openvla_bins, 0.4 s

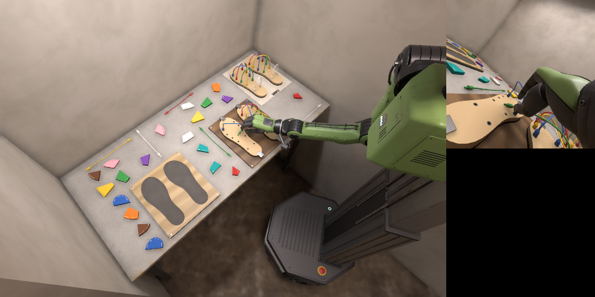R 100 -87 1244, -63 15 76, -72 -48 -50, 5, tips 15 33 124, 16 61 125, 6 43 74, -10 40 66. Base. Camera 1105, 1 -49 -87

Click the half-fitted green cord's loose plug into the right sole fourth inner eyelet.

119 129 141 117 122 134 13 128 128 128 128 128 128 128 128 128 128 128 128 128 128 128
